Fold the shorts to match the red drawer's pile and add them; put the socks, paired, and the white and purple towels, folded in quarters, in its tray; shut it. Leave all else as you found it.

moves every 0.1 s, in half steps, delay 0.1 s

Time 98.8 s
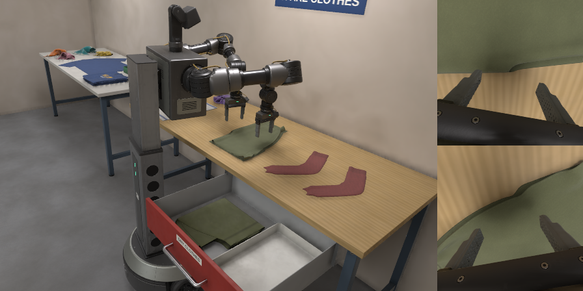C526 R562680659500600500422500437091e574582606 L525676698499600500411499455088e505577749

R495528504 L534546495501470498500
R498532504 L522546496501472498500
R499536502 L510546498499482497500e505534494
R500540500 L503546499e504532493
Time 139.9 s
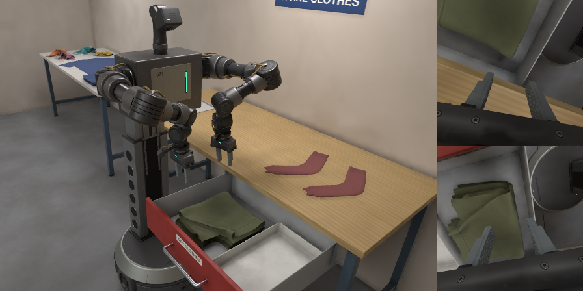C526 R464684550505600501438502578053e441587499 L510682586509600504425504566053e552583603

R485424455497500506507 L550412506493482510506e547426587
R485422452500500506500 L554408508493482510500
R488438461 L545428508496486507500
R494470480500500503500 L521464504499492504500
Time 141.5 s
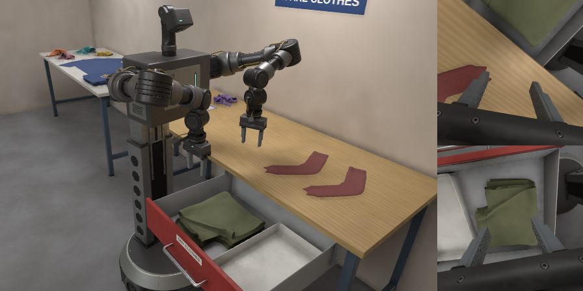C526 R484665530500600500429500571066e456569483 L540659587500600500410500543066e577565628

R502498503 B564503557
B561503555
B557503552
B549502543
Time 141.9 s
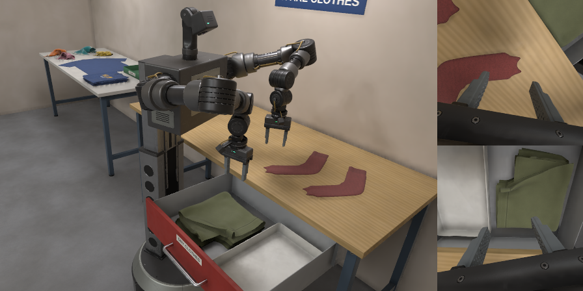C526 R522665524500600500418500558066e502569473 L568660589500600500404500527066e596565637

B540502534
B527501524
B513501511
R491498500 L491496500
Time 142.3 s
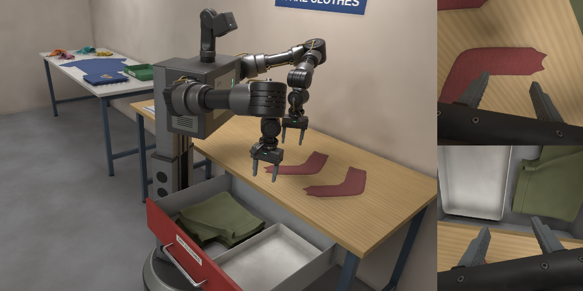C526 R547665524499600500412499548066e533569470 L586660593499600500401499516066e608565644

hold
L495498498
hold
hold
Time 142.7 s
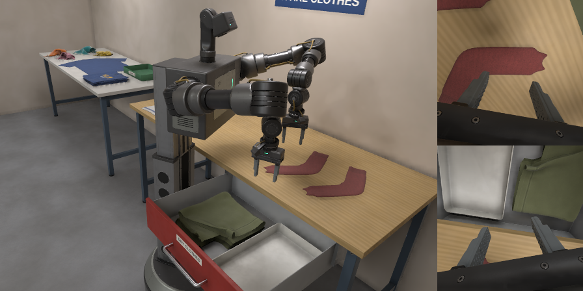C526 R545664523500600500412500548066e532569470 L584659593500600500401500516066e608565643

hold
L498498501
hold
hold
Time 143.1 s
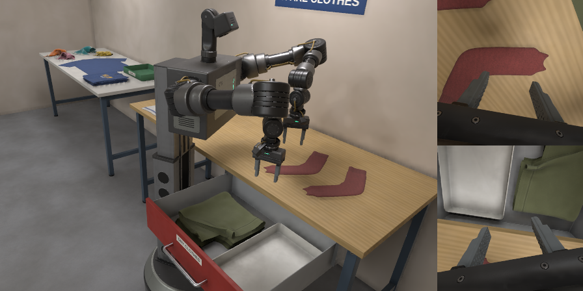C526 R546665523500600500412500548066e532569470 L585660593500600500401500516066e608565643

hold
R526508510500492500500 L532510499497488499500 B500500500
R549516522500484500497 L563520499495474498497
R561520530500482500500 L579526501492468497500
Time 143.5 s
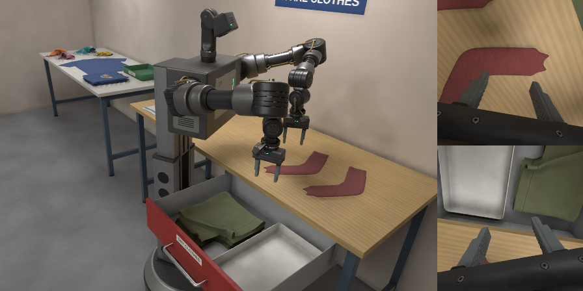C526 R548665524500600500411500547066e533570471 L587660593500600499401501513066e608566645

R564518531500482500500 L581526502492468497500
R563518529500482500500 L581524500494466496500
R561518526499482498500 L575522498494468496500
R559518527499482498500 L575522496493468494500e504518514
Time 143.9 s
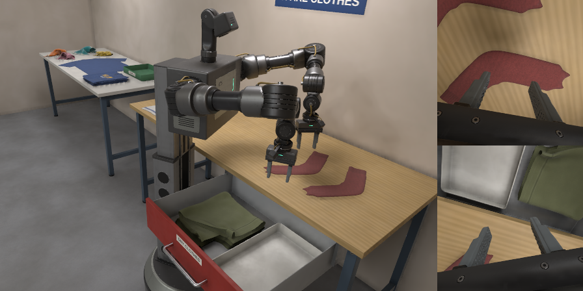C526 R561669530499600500406499534063e541574479 L603665593502600495401502489063e610572651

R560520528501480497497 L578524499493468494500
R561520530502480499500 L581524500492468497497
R562520528500482500500 L580524498492468497500
R562518528499482498500 L578524499494468496500
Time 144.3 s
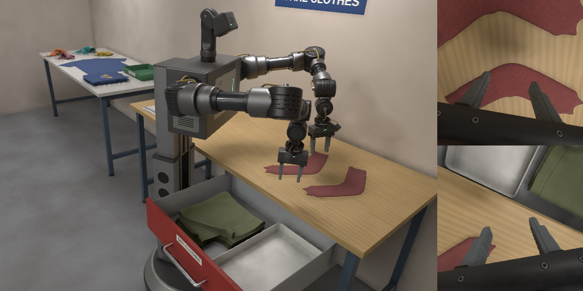C526 R573673536499600501402499521060e547577488 L619670592507599491406503467063e611577654

R559518527499482498500e524508551 L575524498494468496500
R559518527499482498500e524510555 L575522498494468496500
R562518528499482498497e523512558 L578522499493468494497
R561518530500482500500e521514558 L580522498491468495500
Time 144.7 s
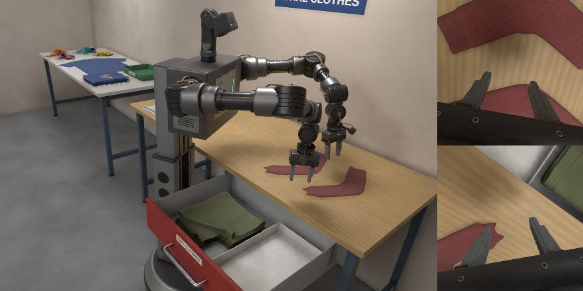C526 R586677541499600500400499508060e552580499 L636675592511599489416503446060e612583653

R560520528500482500496e520516561 L580524498492468497500
R560518528499482498500 L578524499494468496500
R562518528501482497500 L578524499494468496500
R562520528501482497500 L577522497493468494500
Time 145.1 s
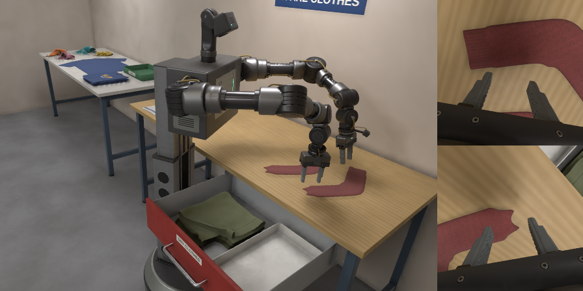C526 R599681547499600500400499495056e557583512 L652680592516598487431502428057e612589649

R557518526499482498500 L574520499493470494497
R536510517 L545514498497480497497
R514504507500496500500 L516504497497492499497
L499498498
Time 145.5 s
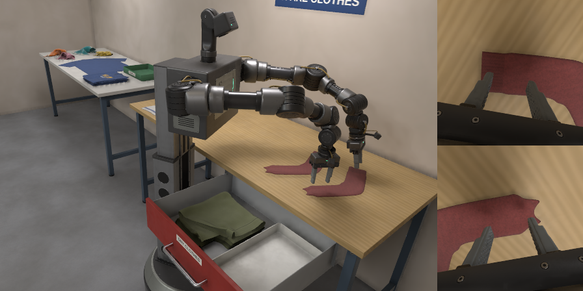C526 R610685552500600500401500483056e559589526 L666685592520597487447500415054e612595642

R497498497
hold
hold
hold
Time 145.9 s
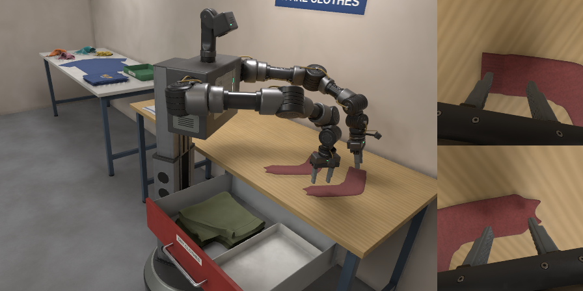C526 R610685552500600500401500483056e559589527 L666685592521597487447500415054e612595642

R499522503 L497522503
R497542503e500542504 L492542508e500520500
R495548504e501548506 L492548508
R498540501e500540504 L495538504
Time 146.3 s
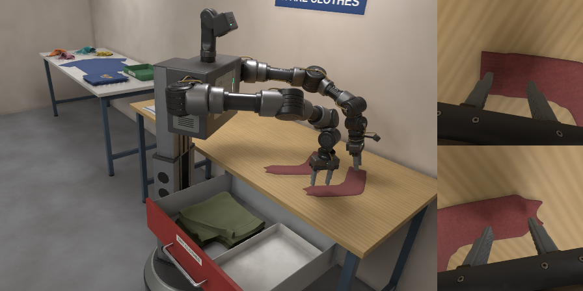C526 R610689552500600500402500483056e559593527 L666689592521597487447500415054e612597642

R500530500 L497530503
R498524501 L498522501
R498516501 L499514498
R498510501 L499510498
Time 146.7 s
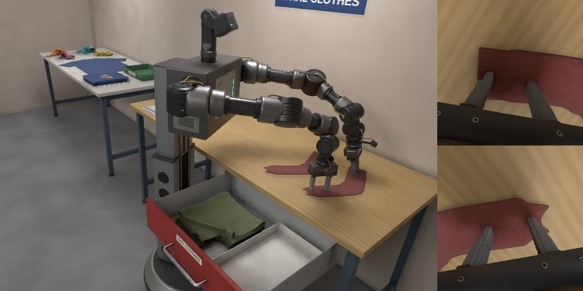C526 R610696553499600500401500483056e559599529 L665696593521597487447500415054e611601642

R500506500500500500497
R500506500500500500508
L500508500
hold
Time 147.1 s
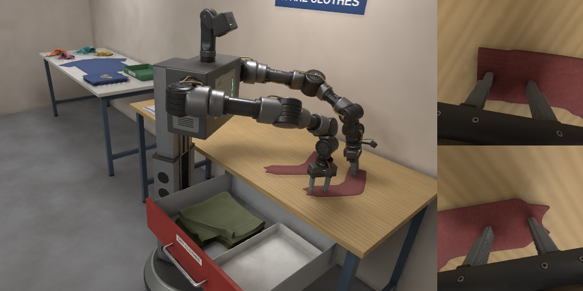C526 R610696553500600500401500483056e559600529 L665696593521597487447500415054e611602641

hold
hold
hold
hold
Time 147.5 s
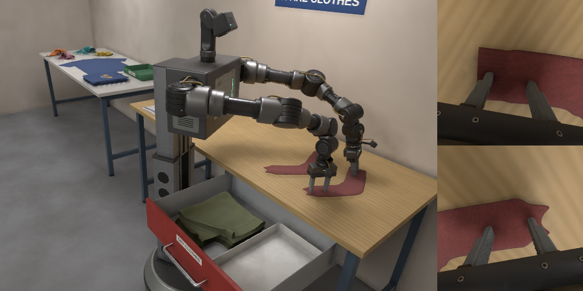C526 R609696553500600500401500483055e559600529 L665696593521597487447500415054e611602641

hold
R504506498500500500490 L498508496500500500492
R506506499500500500490 L496508495500500500490
R509506500500500500490 L495508493501500502490
R509506500501500502490 L498508494501500502490
R509506500 L497508493
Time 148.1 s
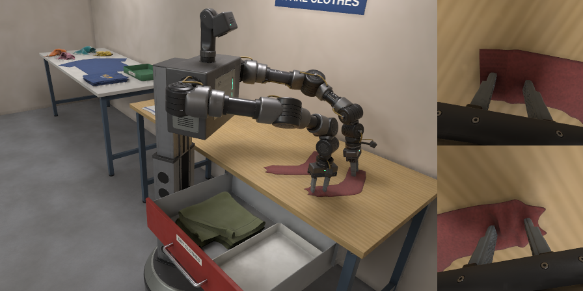C526 R610696553500600500401500483045e559600530 L665696592521597487447500415044e611602641

R507506501500500500490 L497508493500500500490
R509506500 L497508493500500500490
R507506501500500500491 L497508493501500502492
R509506500 L497508493
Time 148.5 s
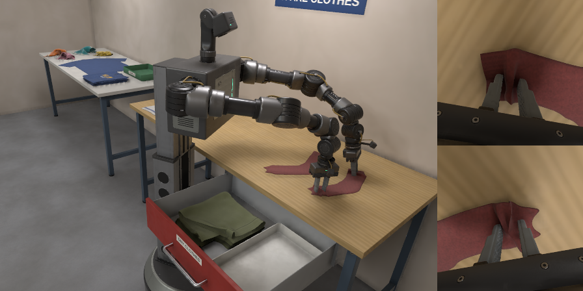C526 R612696553500600500401500483026e559601532 L664696591521597487447500415025e611602641

R509506500498500501494 L498508494500500500493
R509506500 L495508493
R507506501500500500494 L496508495500500500495
R507506501500500500494 L497508493501500502495
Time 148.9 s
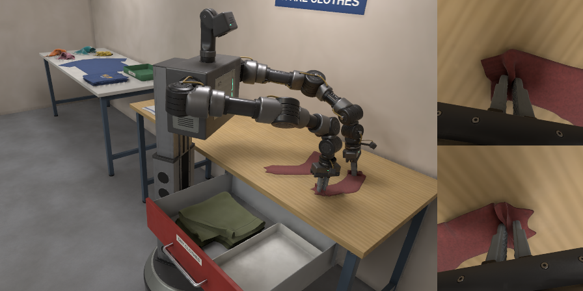C526 R613696553500600500401500483011e559602535 L663696590521597487447500415010e611602640

R506506499 L498508494
R504506500
hold
R502506499500500500490
